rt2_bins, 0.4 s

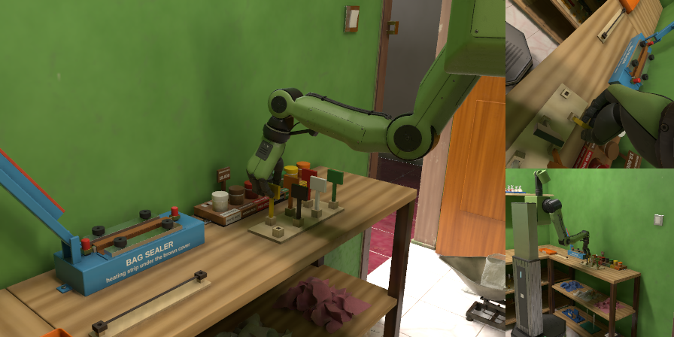R 531 -154 904, 14 -53 -84, 28 83 -48, 10, tips 15 32 125, 24 57 126, 6 57 126, -10 40 66. Base. Camera -20 845 1320, 49 -81 -30, -85 -52 1

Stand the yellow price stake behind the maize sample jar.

0 128 129 131 128 128 128 255 129 131 126 128 128 127 128 128 127 128 128 126 128 128 128
